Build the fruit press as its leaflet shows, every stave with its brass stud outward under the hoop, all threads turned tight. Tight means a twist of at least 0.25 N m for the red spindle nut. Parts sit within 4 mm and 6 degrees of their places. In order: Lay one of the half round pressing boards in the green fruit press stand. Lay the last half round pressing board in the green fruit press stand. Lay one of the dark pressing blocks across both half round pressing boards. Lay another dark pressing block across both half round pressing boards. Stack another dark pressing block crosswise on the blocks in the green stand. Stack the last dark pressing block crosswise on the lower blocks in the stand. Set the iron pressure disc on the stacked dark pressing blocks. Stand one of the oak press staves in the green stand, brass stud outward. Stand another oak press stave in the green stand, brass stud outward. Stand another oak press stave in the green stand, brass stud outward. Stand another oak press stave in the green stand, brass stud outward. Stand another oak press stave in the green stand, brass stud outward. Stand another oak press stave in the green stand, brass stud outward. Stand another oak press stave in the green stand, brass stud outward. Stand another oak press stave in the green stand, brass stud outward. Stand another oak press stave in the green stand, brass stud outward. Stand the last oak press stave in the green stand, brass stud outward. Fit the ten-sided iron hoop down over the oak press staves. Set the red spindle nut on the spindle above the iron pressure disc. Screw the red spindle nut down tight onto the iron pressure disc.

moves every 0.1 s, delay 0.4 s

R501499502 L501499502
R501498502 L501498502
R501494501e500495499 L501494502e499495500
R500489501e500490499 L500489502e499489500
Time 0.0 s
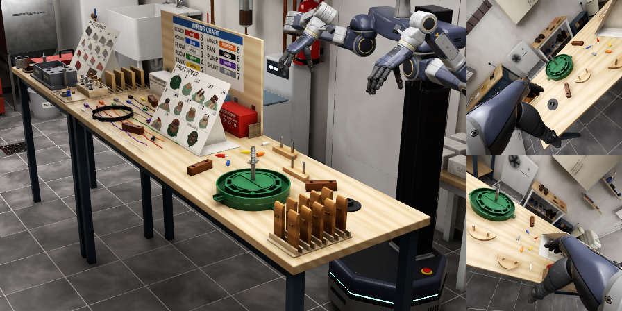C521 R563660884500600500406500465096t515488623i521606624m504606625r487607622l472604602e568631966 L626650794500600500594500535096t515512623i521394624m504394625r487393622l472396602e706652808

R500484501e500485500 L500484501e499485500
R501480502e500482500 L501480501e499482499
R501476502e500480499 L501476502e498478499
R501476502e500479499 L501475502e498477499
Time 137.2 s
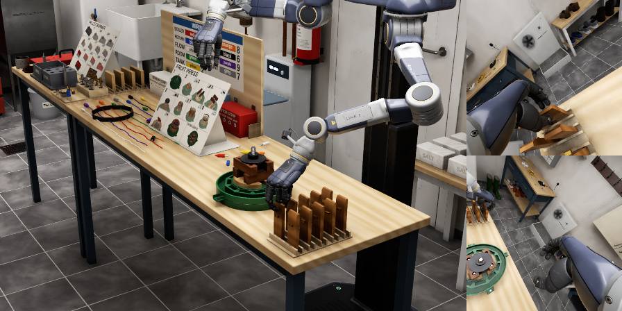C521 R485630794500600500455500411044t515517624i524576625m507576625r490540566l479539559e510599891 L534707694500600500584500554014t515468624i524438625m506439625r490460566l479461560e631633696

Lt502483494i498506497m499506496r500500497l501500497
Lt502479491i498509496m499509495
Lt502481493r500500497l501499497
Li498511496m500510496r500500497
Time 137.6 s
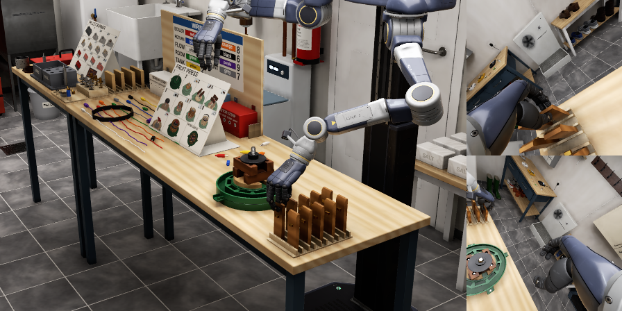C521 R485630794500600500455500411044t515517624i524576625m507576625r490540566l479539559e510599891 L534707694500600500584500554009t515466625i524442626m506442626r490460566l479461560e631634696

Lr500500497l500500498
Lr500500497l500500498
hold
Lt502480493m499509496r500499497l500499498
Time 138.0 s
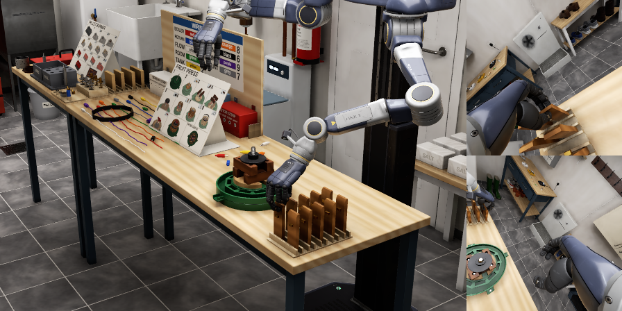C521 R485630794500600500455500411044t515517624i524576625m507576625r490540566l479539559e510599891 L534707694500600500584500554007t515464624i524442625m506442625r490460563l479461557e631634696

hold
hold
L501499500r499499498l500499498
hold
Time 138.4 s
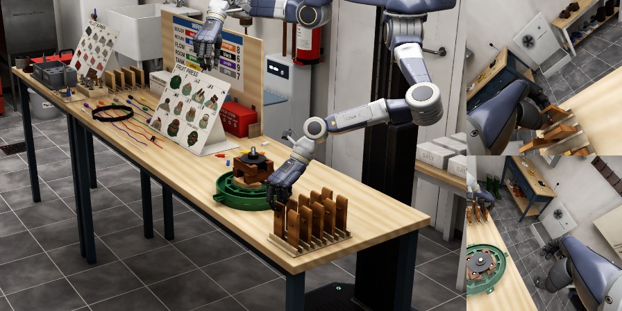C521 R485630794500600500455500411044t515517624i524576625m507576625r490540566l479539559e510599891 L534707694500600500584500554007t515464624i523442625m507443625r491460559l479460554e631634696

hold
Li499510497r500498499
hold
hold
Rt500499500i499502500
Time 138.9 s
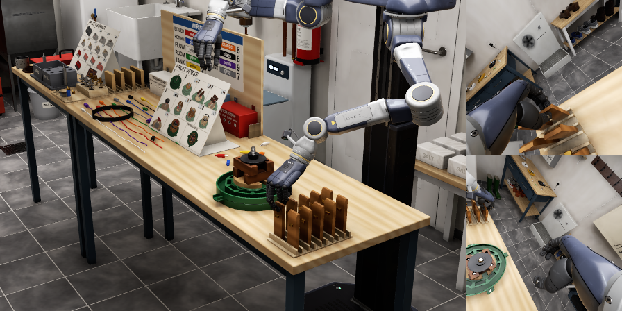C521 R485630794500600500455500411044t515517624i524576625m507576625r490540566l479539559e510599891 L534707694500600500584500554007t515464624i523442625m506442625r490458556l478458551e631634696

Rt500493501i498509502m499491497
Rt500483501i495519501m498475480
Rt500476499i494520499m499469460
Rt501479498i494518497m501481461
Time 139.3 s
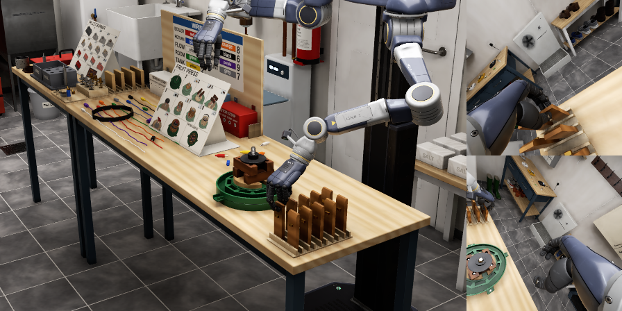C521 R485630794500600500455500411044t515517624i524576625m507576625r490540566l479539559e510599891 L534707694500600500584500554007t515464624i524442626m506442625r490457556l478458551e631634696

Rm501494474
Rt500495499
Rm500499495
hold
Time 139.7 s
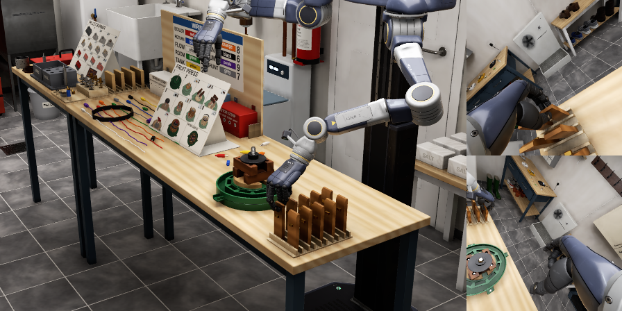C521 R485630794500600500455500411060t515496625i518598626m505546593r490540566l479539559e510599891 L534707694500600500584500554007t515464624i524442626m506442625r490457556l478458551e631634696

Rt500508501i499492501 L501495500
Rt500513501i499489501 L501486500e499491496
Rt500514501i499488501 L500475503500502500500e499484493
Ri500487500 L497465508500505500500e497479491
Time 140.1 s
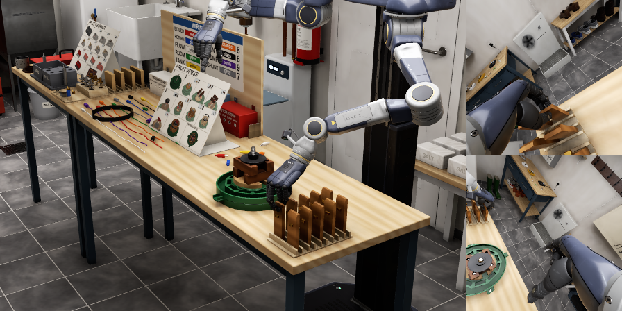C521 R485630794500600500455500411071t515488623i516605624m506544575r490540566l479539559e510599891 L534707694500600500584500554007t515464624i524442626m506442625r490457556l478458551e631634696

Ri500487500 L490463518500510500500e492477490
Ri500489500 L482468529501517500500e483477491
Rt500503498i500495500 L477474537501522501500e477479494
Rt500509499i500496500 L475478541501524501500e474480496
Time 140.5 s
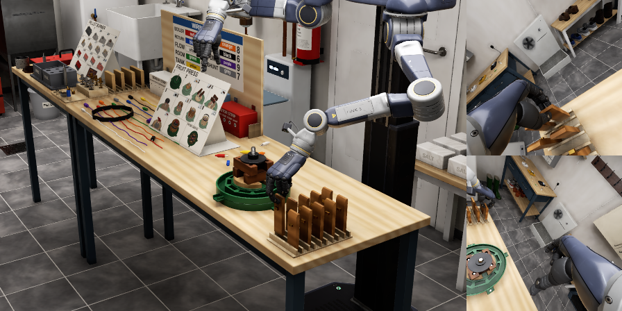C521 R485630794500600500455500411051t515501625i515592625m506543575r490540566l479539559e510599891 L534699695500600500585500553007t515464624i524442626m506442625r490457556l478458551e632630694

Rt500511500i500497500 L475480543502524500500e471482498
Rt500503501i500495500m500500499 L476481543502524500500e468484501
Rt500507500i501489499m500500497r500501498l500501499 L477480543502525501500e470487503
Rt500499500i500499500m500501500r500500501l500500501 L480480544501525501500e469490506
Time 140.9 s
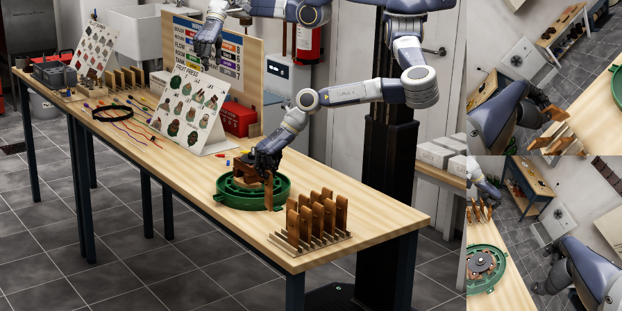C521 R485629794500600500455500411040t515507624i515579625m506543575r490540566l479539559e510599891 L525686708500600501596500527007t515464624i524442626m506442625r490457556l478458551e626620690

Rt501508499i501495499m500501500r500500499l500500499 L483480546501526500500e469494508
Rt500501500i499505500m500500502r500500501l500500501 L486481546502526500500e470498510
Rm500500501 L489480547502526500500e471500512
L493480548501526500500e471502514
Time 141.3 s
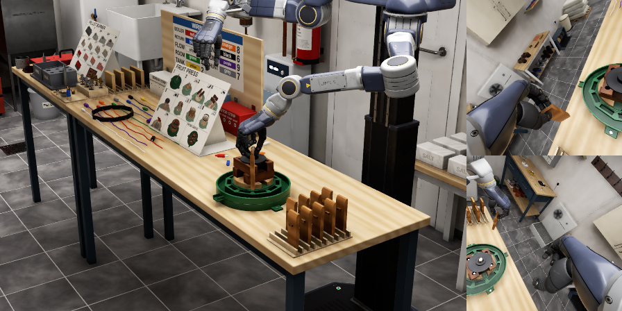C521 R485630794500600500455500411027t515516625i515571625m506543573r490540565l479539559e510599891 L514678728500600503599500490007t515464624i524442626m506442625r490457556l478458551e612613691

L497481549501525500500e470501516
Ri500501500 L500481549502525499500e470501518
L502481549502525499500e470500520
L504483550501525499500e469499523
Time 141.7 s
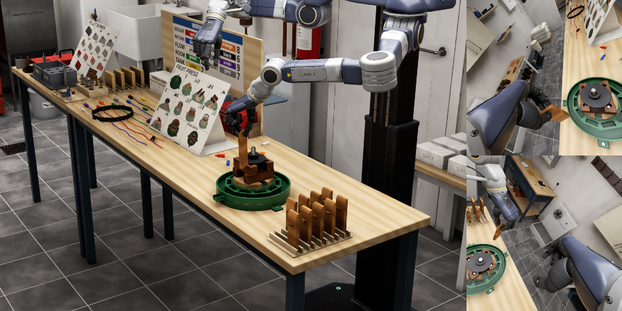C521 R484629794500600500455500411027t515517624i515576625m506544574r490540566l479539560e510599891 L508669748502600504587500451007t515464624i524442626m506442625r490457556l478458551e599611695

L505487550501525500500e469500526
L506495551501525499500e469504531
L506510546501523499500e472510533
L505527536501518500500e480517529
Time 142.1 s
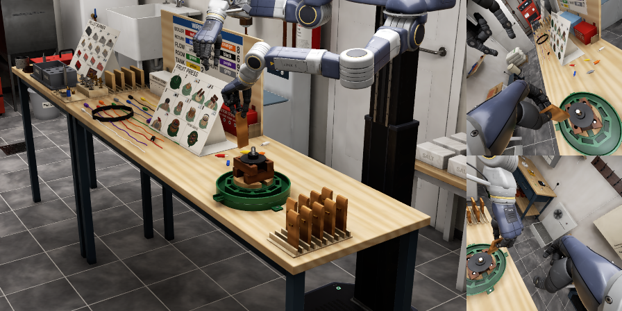C521 R485630794500600500455500411028t515517625i515577625m506544574r490540566l479539560e510599892 L508661770506600505562500422007t515464624i524442626m506442625r490457556l478458551e586610703

L503541522501511500500e489522522
L502548508
L502548500500501500500
L503546498
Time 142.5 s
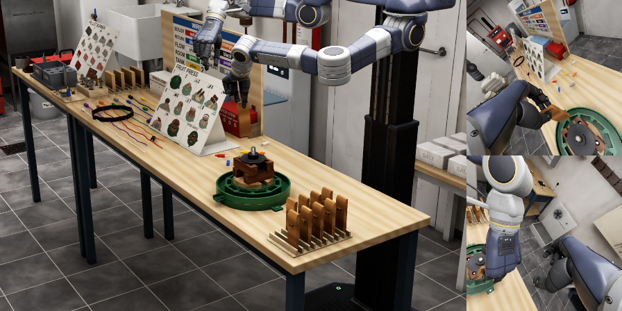C521 R484630794500600500455500411028t515517625i515577625m506544574r490540566l479539560e510599891 L510663792508600503530501405007t515464624i524442626m506442625r490457556l478458551e573612716

L502537500e502517509
L501525500
L501513500
L502504500
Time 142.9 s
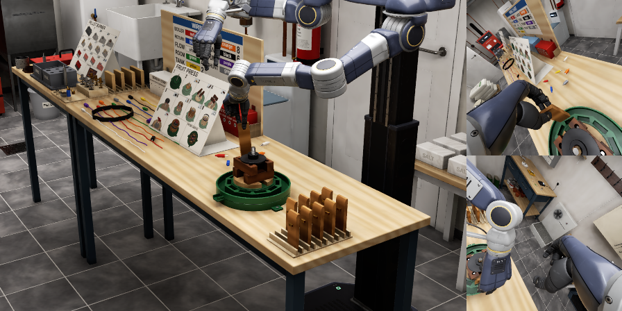C521 R484630794500600500455500411028t515517625i515577625m506544574r490540566l479539560e510599891 L510684795510599503523501403007t515464624i524442626m506442625r490457556l478458551e571623723

hold
L502499499
hold
hold
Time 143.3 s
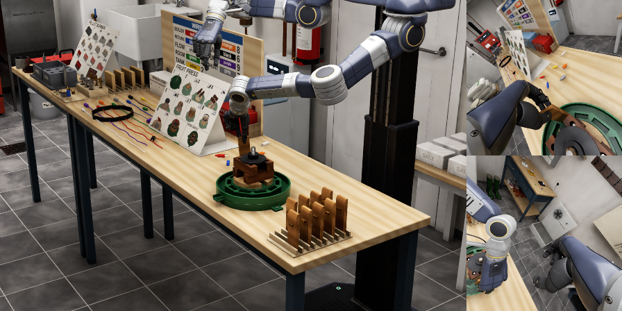C521 R484630794500600500455500411028t515517625i515577625m506544574r490540566l479539560e510599891 L510694796509600503524501403007t515464624i524442626m506442625r490457556l478458551e571628726

hold
L501500500501498500500
L501500499501497499500
L502502499
L502504500
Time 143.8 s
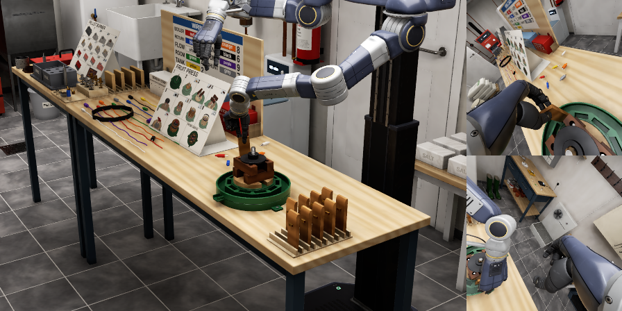C521 R485630794500600500455500411028t515517625i515577625m506544574r490540566l479539560e510599891 L510694795509600503524501403007t515464624i524442626m506442625r490457556l478458551e571629726

L501504500
L501503499
L502503498
L503502497
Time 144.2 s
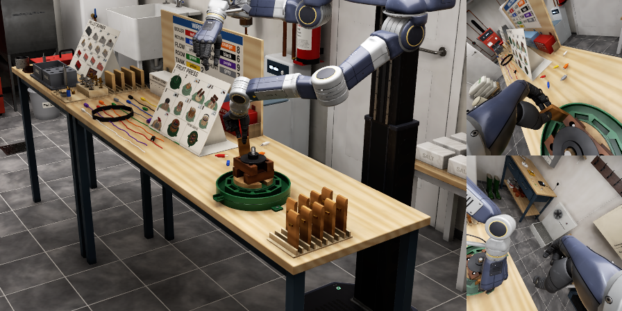C521 R484630794500600500455500411028t515517625i515577625m506544574r490540566l479539560e510599891 L510694795510599504526501404007t515464624i524442626m506442625r490457556l478458551e572629726

L502501498
L501501499
L500501499
L499501499
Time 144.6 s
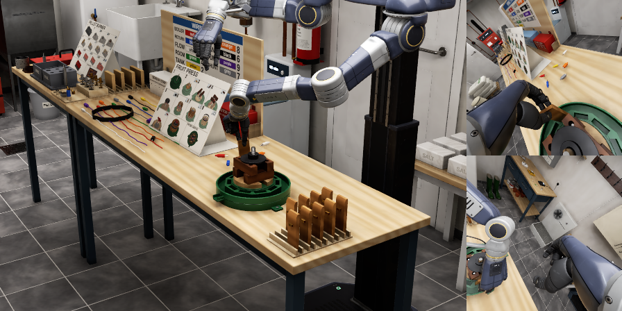C521 R484630794500600500455500411028t515517625i515577625m506544574r490540566l479539560e510599891 L510696795510599504526501403007t515464624i524442626m506442625r490457556l478458551e572630726

Lt502481493i497511496
L501500500
L502502500500500501500
L504503501500500502500
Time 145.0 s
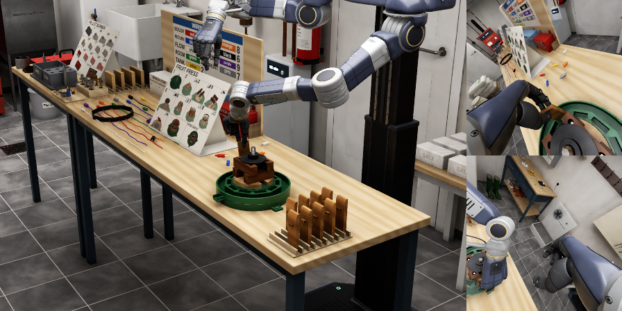C521 R485630794500600500455500411028t515517625i515577625m506544574r490540566l479539560e510599891 L509697794510599504526501404007t515464624i524443626m506442625r490457556l478458551e572631727

L505503501499500503500
L505503501499500503500
L506503501499500503500
L506504501499500504500
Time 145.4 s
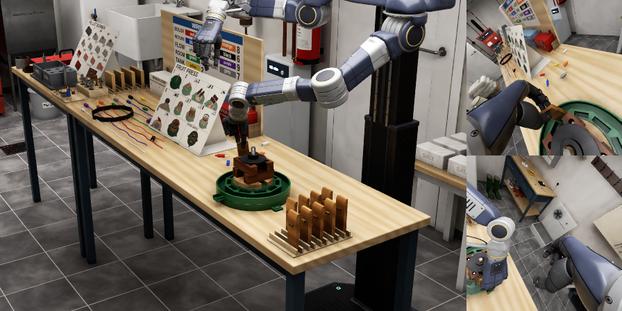C521 R484630794500600500455500411028t515517625i515577625m506544574r490540566l479539560e510599891 L509698795510599504526502403007t515464624i523443626m506442625r490457556l478458551e572631727

L505504501
L505504501500500503500e502500497
L505504500500500503500
L504503500500500503500t501485495i499508497m500507497
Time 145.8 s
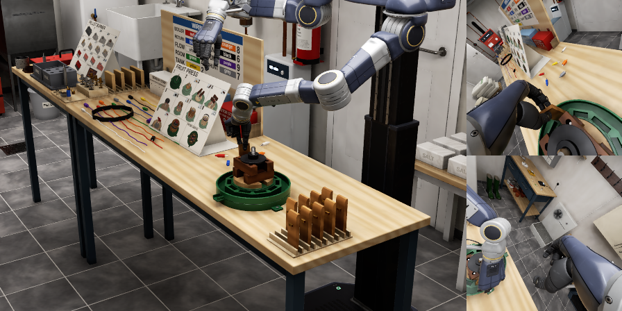C521 R485630794500600500455500411028t515517625i515577625m506544574r490540566l479539560e510599891 L511700795506600503526501403007t515464624i523443626m506442625r490457556l478458551e574632725

Lt500495499i500503499m500502499
L502500500t500501500i500499500m500499500
L502500500t500502500i499498500m500498500
Lt500503500i499497500m500497500
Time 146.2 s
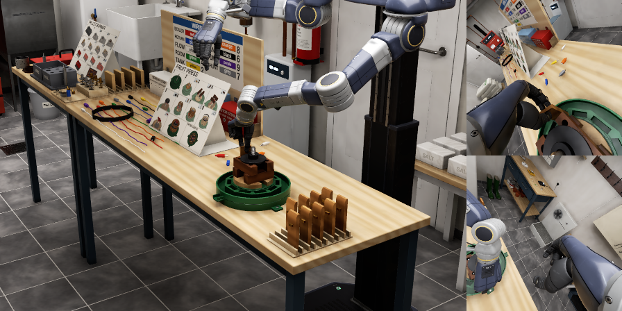C521 R484630794500600500455500411028t515517625i515577625m506544574r490540566l479539560e510599891 L512702796501600502526502403007t515464624i523443626m506442625r490457556l478458551e575633724

Lt500503500i500496500m500496500
Lr500501501l500500501
Lr500502504l500502504
Ll500501503
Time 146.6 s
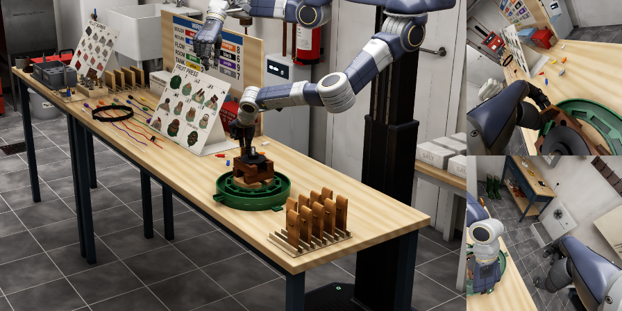C521 R485630794500600500455500411028t515517625i515577625m506544574r490540566l479539560e510599891 L512703796500600502526502403011t515466625i523441626m507441625r490457556l478458551e576633723

Lr500501506l501502505
Ll500500503
Lr500500504l500500503
Lr500500502l500500502
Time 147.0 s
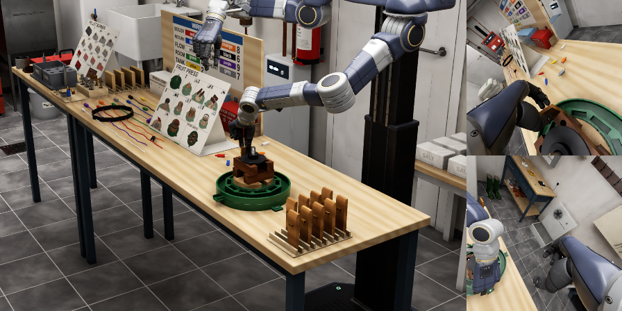C521 R484630794500600500455500411028t515517625i515577625m506544574r490540566l479539560e510599891 L512703796500600502526502403017t515469625i523437626m507437625r490458557l478459552e576633723

Lr500500502
Ll501500501
L502499499r500501501l501500501
L502500498r500501501
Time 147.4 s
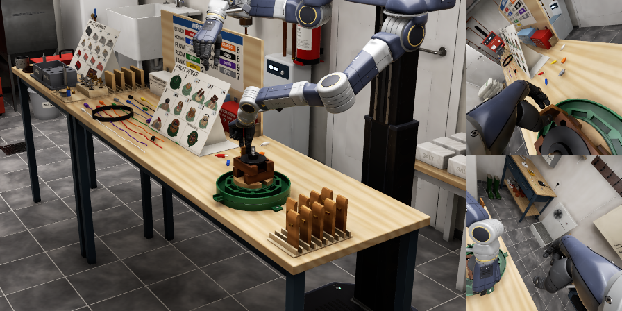C521 R484630794500600500455500411028t515517625i515577625m506544574r490540566l479539560e510599891 L512703796500600502526502403017t515469625i523437626m507437625r490459564l478460557e576633723

hold
hold
hold
L502491500
L502481500499499500500
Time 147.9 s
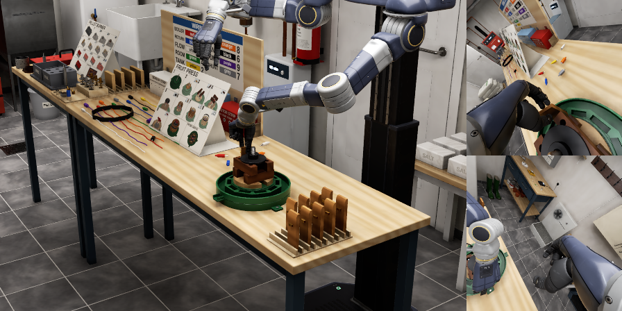C521 R484630794500600500455500411028t515517625i515577625m506544574r490540566l479539560e510599891 L512703795500600502526502403017t515469625i523437626m507437625r490460566l479460559e576633723

L502469497499498500500
L504463492500496500500e502480484
L509467477500488500500e514480472
L514477463500479500500e527483463
L517489455500474500500
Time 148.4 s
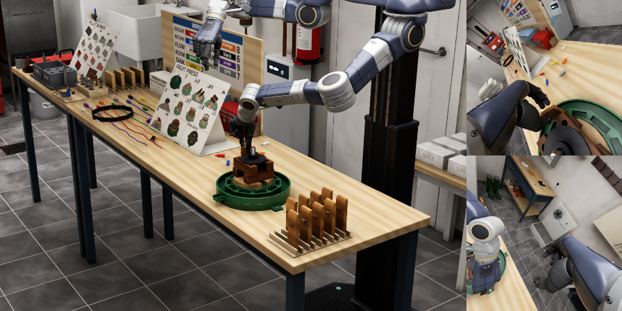C521 R484630794500600500455500411028t515517625i515577625m506544574r490540566l479539560e510599891 L512699795500600502526502404017t515469625i523437626m507437625r490460566l479460559e576632722

L518498452500473500500t500501500
R502499500 L517502451500472499500
L517504452500472499500e540494477
L517505453500473499500
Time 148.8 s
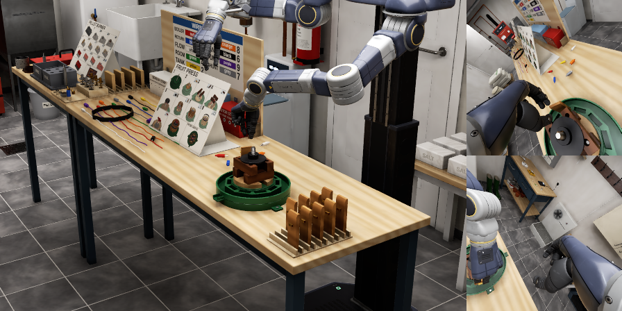C521 R484630794500600500455500411028t515517625i515577625m506544574r490540566l479539560e510599891 L515686786499600501544502410017t515469625i523437626m507437626r490460566l479460559e582623710

L517505453500473499500i500499500m500499500
L517505452499472500500
L517504451499472500500
L517505452500472499500e538512499
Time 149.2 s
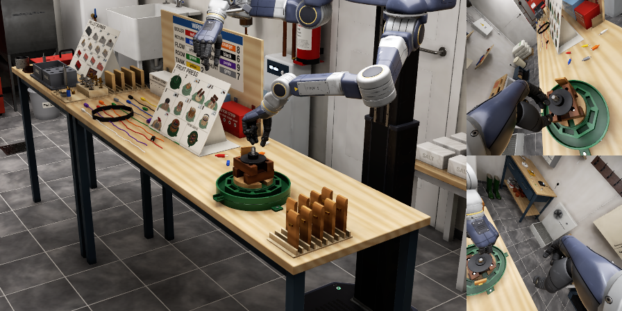C521 R485630794500600500455500411028t515517625i515577625m506544574r490540566l479539560e510599892 L523686764499600501577502436018t515470625i523437626m507437626r490460566l479460559e601620697

L517505452500472499500t500501500e534511502
L517505452499473499500e531513505
L517505452499473499500e528513507
L517505453499472500500e524513508
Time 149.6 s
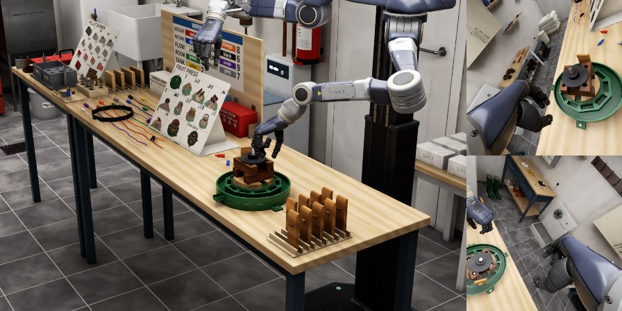C521 R485630794500600500455500411028t515517625i515577625m506544574r490540566l479539560e510599892 L529688742499600501597502474019t515470625i523436626m507436626r490460566l479460559e620625693

L516506454499473500500
L514511459500477499500
L511517467500481499500
L507518481499488500500
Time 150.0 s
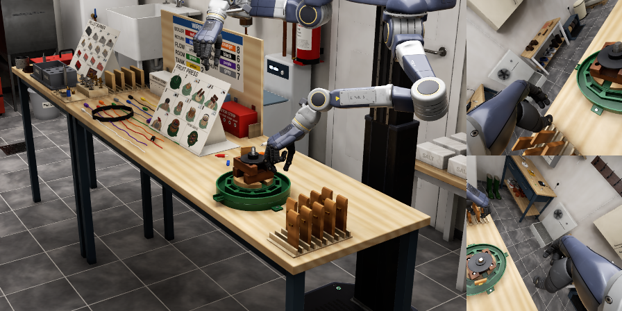C521 R485630794500600500455500411028t515517625i515577625m506544574r490540566l479539560e510599891 L537690721500600500599500516020t515471625i523436626m507436626r490460566l479460559e636630694

L504515493499495500500
L502508499
hold
hold
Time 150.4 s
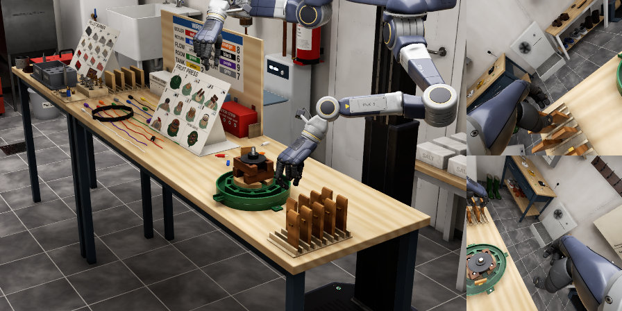C521 R485630794500600500455500411028t515517625i515577625m506544574r490540566l479539560e510599891 L542696702500600501586500550020t515471625i523436626m507436626r490460566l479460559e643636699

hold
hold
L500500501
hold
L500499501
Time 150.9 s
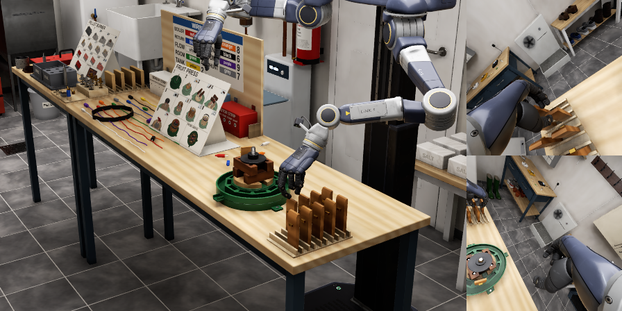C521 R485630794500600500455500411028t515517625i515577625m506544574r490540566l479539560e510599891 L543700700500600500584500554020t515471625i523436626m507436626r490460566l479460559e643639700

hold
L501499501
hold
L501504501e498499499
L501511501
L501515501
L501516501
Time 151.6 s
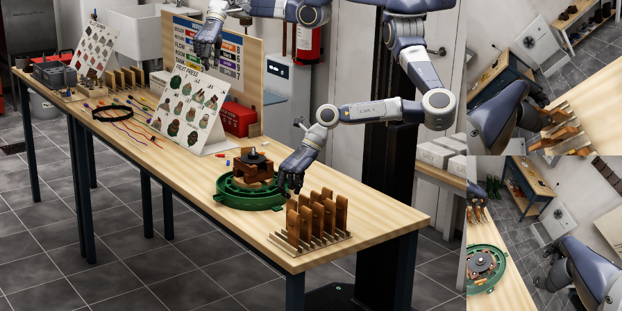C521 R485630794500600500455500411028t515517625i515577625m506544574r490540566l479539560e510599891 L543700701500600500584500554020t515471625i523436626m507436626r490460566l479460559e643639700

L501512500
hold
hold
hold
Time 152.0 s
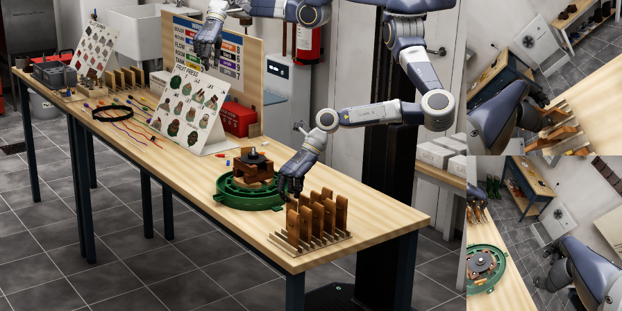C521 R485630794500600500455500411028t515517625i515577625m506544574r490540566l479539560e510599891 L543704701500600500584500554020t515471625i523436626m507436626r490460566l479460559e642641701

Lt500493500i500506500m500506500
hold
Lt500493500i500507500m500506500
Li500507500m500506500
Lt501494498i500503499m499503499
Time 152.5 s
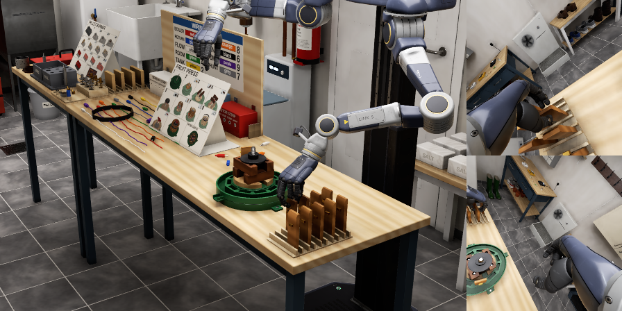C521 R485630794500600500455500411028t515517625i515577625m506544574r490540566l479539560e510599891 L543707701500600500584500554020t515471625i523436626m507436626r490460566l479460559e642642702

Lt502486495i499506497m499505497r500499498l500500498
Lt503478491i498508496m499507495r500500497
Lt502478492i498510496m500509495r500500497l501500497
Lt502480492r500500497
